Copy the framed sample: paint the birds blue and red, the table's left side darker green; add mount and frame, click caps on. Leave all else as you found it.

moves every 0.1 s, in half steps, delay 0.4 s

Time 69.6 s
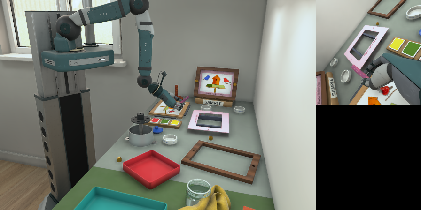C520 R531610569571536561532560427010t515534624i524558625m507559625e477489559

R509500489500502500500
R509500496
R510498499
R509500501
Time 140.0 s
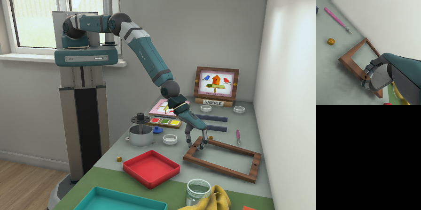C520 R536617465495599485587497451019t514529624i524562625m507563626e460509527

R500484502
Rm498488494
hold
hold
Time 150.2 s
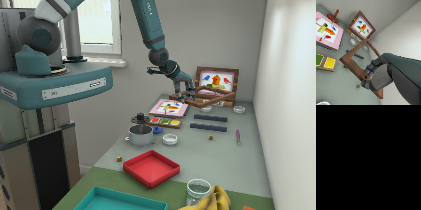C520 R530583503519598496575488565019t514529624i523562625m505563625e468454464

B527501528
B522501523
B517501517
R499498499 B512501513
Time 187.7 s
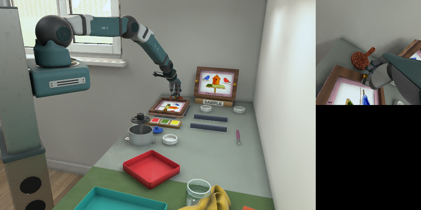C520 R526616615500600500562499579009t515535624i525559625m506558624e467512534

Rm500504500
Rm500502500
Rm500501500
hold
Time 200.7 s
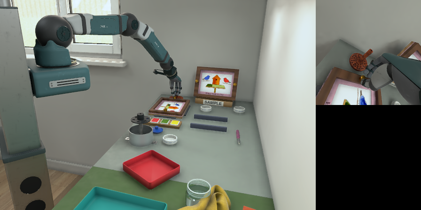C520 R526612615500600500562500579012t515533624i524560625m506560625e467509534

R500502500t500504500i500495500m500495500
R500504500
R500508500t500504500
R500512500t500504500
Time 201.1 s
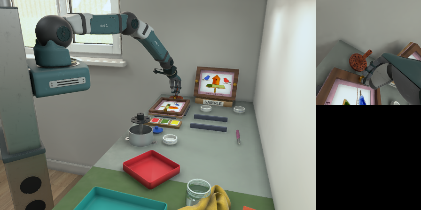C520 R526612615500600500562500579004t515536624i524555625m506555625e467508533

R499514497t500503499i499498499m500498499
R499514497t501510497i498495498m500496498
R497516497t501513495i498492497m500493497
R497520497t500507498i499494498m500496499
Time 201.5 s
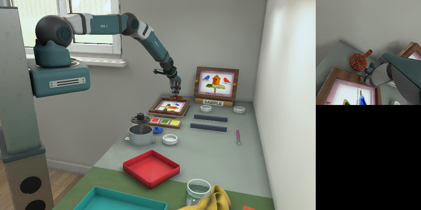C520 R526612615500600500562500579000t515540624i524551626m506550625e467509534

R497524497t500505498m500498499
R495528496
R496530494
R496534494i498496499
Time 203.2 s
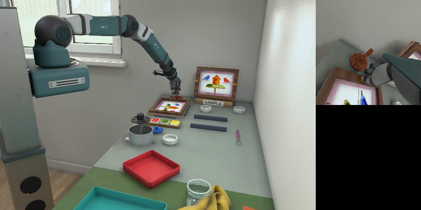C520 R526614615501600501562499578000t515541624i524549626m506548624e467511534

Ri500515501m500514501
Rt500492500i499509500
R500502500m500505500
R500504500
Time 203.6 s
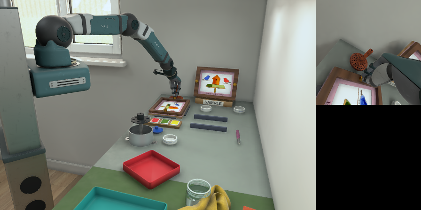C520 R526613615500600500562500579000t515540624i524551626m507551625e467509534

R500506500
R500512500
R500516500
R500516500
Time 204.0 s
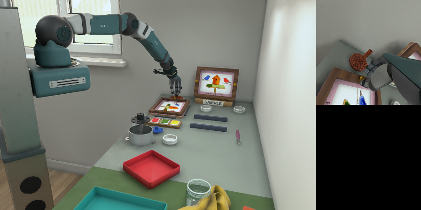C520 R526612615500600500562500579021t515529624i524565626m507565626e467509534

R500512500
R501508498
hold
R500500500
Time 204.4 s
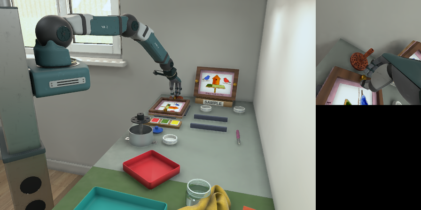C520 R526614615500600500562500579022t516529624i524565626m507565626e467511534

Rt500504501i500494500m500494500
hold
Rt500505500i500494500m500494500
Rt499506500i500494500m500494500
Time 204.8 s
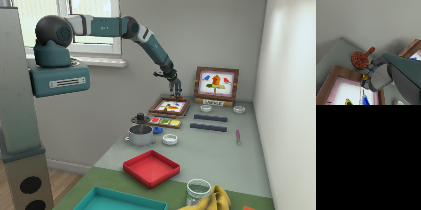C520 R526616615500600500562500578022t516529624i524565626m507565626e467513534

Rt499501499i500499499m500497499
Rt500505498i500496498
R501502498t501510497i499495498m499496498
Rm499496498
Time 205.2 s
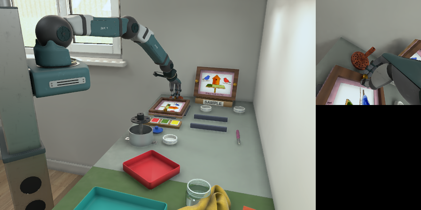C520 R526616615500600500562500579014t516532625i524560626m507560626e467513534

Rt501509498
R500500500
Ri499494498
hold
hold
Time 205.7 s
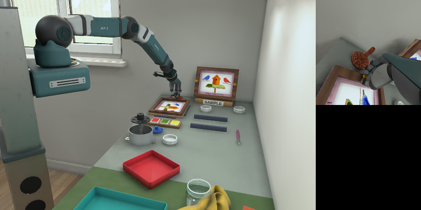C520 R526616615500600500562500579010t516534624i524559626m506558625e467513534

hold
R500498500
R500496500
R500496500
R500494500
Rt501509497i498494498
Rt501511497m500496498
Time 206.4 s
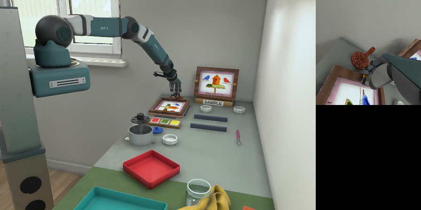C520 R526616615500600500562500578010t516534624i524559626m506558625e467513534

Rt501512496i498493497
hold
hold
Rt501506498i499496499m500498499
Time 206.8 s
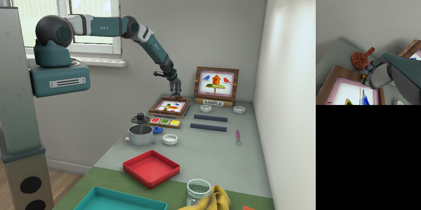C520 R526616615500600500562500578010t516534625i524559626m506558625e467512534

R500500500t500499500i500500501m500500501
Rt500498500i500502500m500502500
R500498500t500496500i500504500m500504500
R500494500t500492500i500509499m500509499
R499490497m500509500
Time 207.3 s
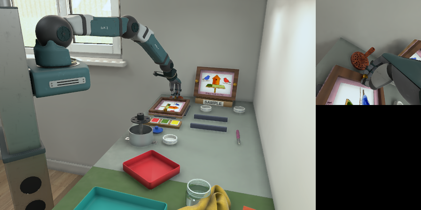C520 R526616615500600500562500579011t515533624i524559625m506558625e467512534

R499480497t500496500i500505500m500506500
R500468496
R494460481500502500500
R488462459
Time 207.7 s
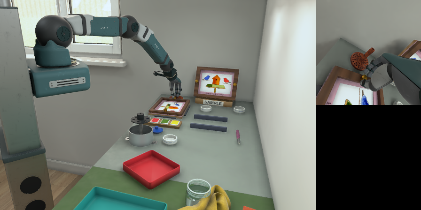C520 R526615615500600500562500579023t515528624i524566625m506565625e467512534

R479474430500504500500
R474490411500506500500
R471500401499508502500
R470502399499508502500
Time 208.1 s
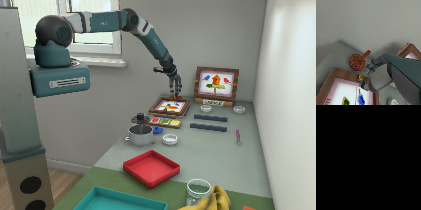C520 R525609613500600500563500578029t515525624i524569626m506568625e467505533

R471500397499508502500
R471500397497508501500
R470502399497508501500
R471502401498508499500
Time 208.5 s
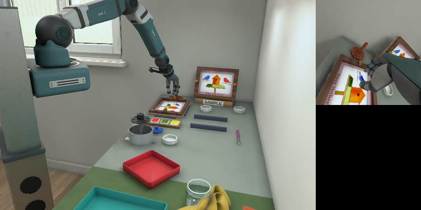C520 R520606595500600501566499575029t515525624i524569626m506569625e467488528

R475504414500508500500
R481506431499508502500
R490512458
R495518479
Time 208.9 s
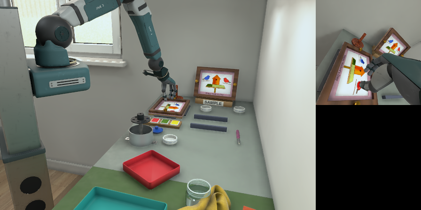C520 R514606574500600501570499571029t515525624i524569626m506569625e467477522

R499516491
R501508496500500500500
hold
hold
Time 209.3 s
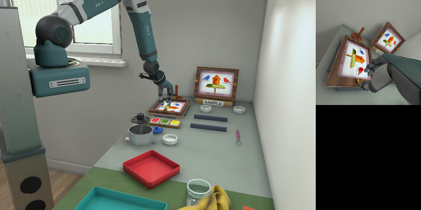C520 R510608562500600501573499568029t515525624i524569626m506569625e468473518

hold
R500504500t500503500i500498500m500499500
R498508499t500507499i500496499m500497499
R498514499t500502500i500498500m500499500
R500516500t500505499i500497499m500497499
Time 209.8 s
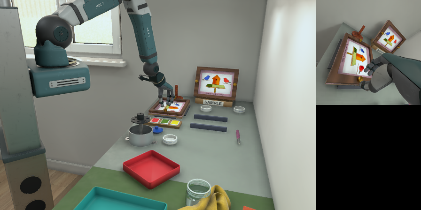C520 R510610561500600500573500568029t515525624i524569626m506569625e469474518

R500520500t500501500i500500501m501500500
R500520500t500505499i500498500m500498500
R500518500t501507498i499496499m500497499
R500516500t500497501i500500499m500499501
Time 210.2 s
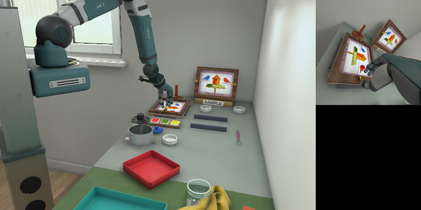C520 R510612561500600500573500568022t515529624i524566625m506567625e469476518

Ri500501500
Rt499493502i501503501
Rt500497500m500501500
Rt500506500i500496501m500494500
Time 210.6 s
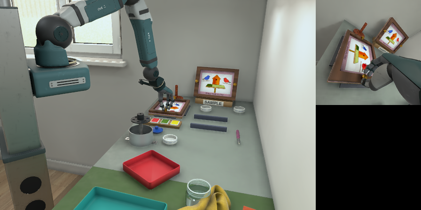C520 R510615561500600500573500568014t516535623i523563625m506564624e471479520

Ri500495500
Ri500494500
Rt500505500i500493500m500499500
Rt500502499i500498499m500498499
Rt500506498i499497498m500496498
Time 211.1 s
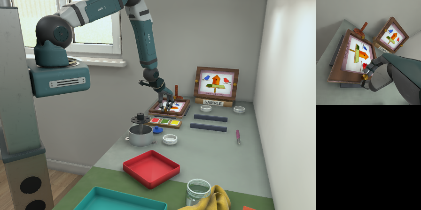C520 R510616562500600500573500568021t515529624i524565626m506564626e471480520

R499502497t501509497i499496498m500494498
hold
hold
R500500500
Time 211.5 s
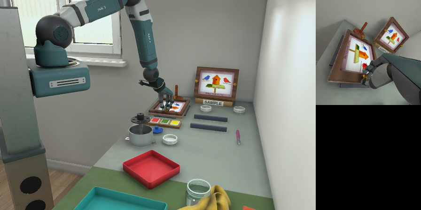C520 R510616562500600500573500568012t515533625i525560626m507561626e471480520

Rm499495498
Rt501509497
hold
R500498500i498495498
R500496500
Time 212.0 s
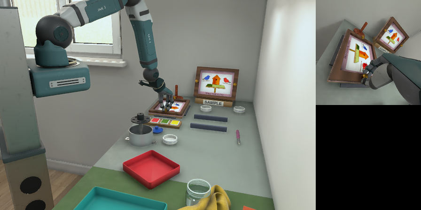C520 R510616561500600500573500568010t515535624i525560626m507559626e471480520

R500496500
R500494500t501510497i499494498
Rt502511497m500494497
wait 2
Ri499493498
hold
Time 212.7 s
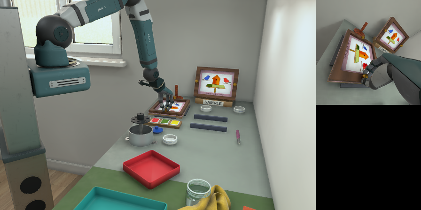C520 R510616562500600500573500568010t515535624i524560625m506559626e471480520

hold
R501500498
R501502498t501509497i499495498m500496498
R500502500t500503499i500498499m500499499
Rt500499500i500501500m500501500
R500500500t500497500i500503500m500503500
Rt500495500i500505500m500505500
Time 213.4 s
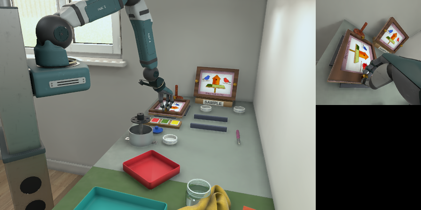C520 R510616562500600500573500568010t515535624i524560625m506559625e471480520

Rt500491500i499509500m500509500
Rt500493500i499506500m500507500
Rt500496500m500504500
hold
